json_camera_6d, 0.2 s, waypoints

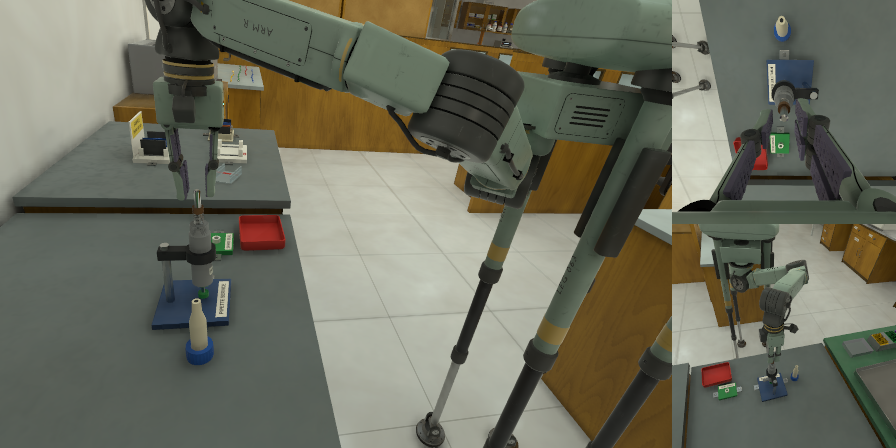R -211 -61 581, -11 88 46, -97 0 -23, 26. Base. Camera 467, 11 -88 -46
{"arm": {"position": [-0.211, -0.061, 0.581], "rotation": [0.206, 0.471, -0.858, -0.973, 0.003, -0.232], "gripper": 0.026}, "base": [0.000, 0.000, 0.000]}

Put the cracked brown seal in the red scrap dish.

{"arm": {"position": [-0.214, -0.041, 0.591], "rotation": [0.207, 0.473, -0.857, -0.972, 0.003, -0.233], "gripper": 0.026}, "base": [0.000, 0.000, 0.000]}
